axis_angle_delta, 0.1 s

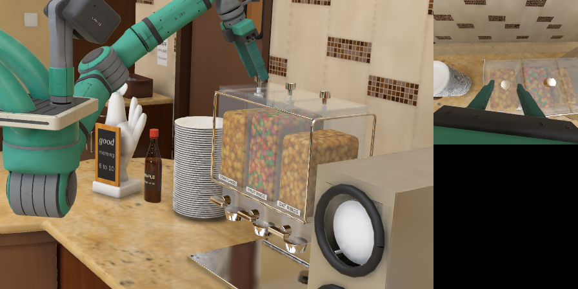R 421 638 557, 39 26 -88, 55 -83 0, 64. Camera 646 -1270 825, -17 96 -24, 98 18 4

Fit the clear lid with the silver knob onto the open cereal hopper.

position: -1.9 -1.2 2.5; rotation: 0.54 -0.84 0.00 2.2
